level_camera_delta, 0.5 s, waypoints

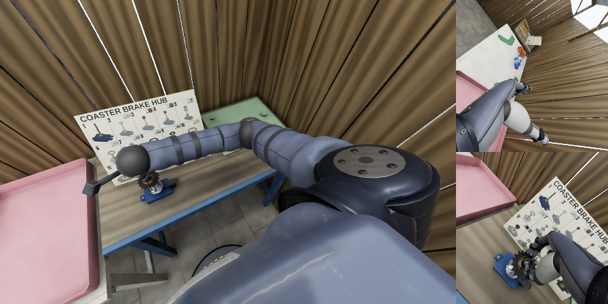R -289 514 269, 0 100 0, -67 0 74, 30, tips 10 24 124, 24 67 125, 7 69 126, -10 40 66, -21 39 59. L -610 179 7, -60 -7 80, 75 -40 53, 96, tips 15 12 123, 21 -106 124, 4 -106 125, -13 -107 122, -28 -104 102. Base. Head -36 55. Camera 1517, 0 81 58, 100 0 0

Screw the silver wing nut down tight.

R502499501500489500484t513507499i500500500m498494498r500500500l500500501 L501500501 B500500500 E501500
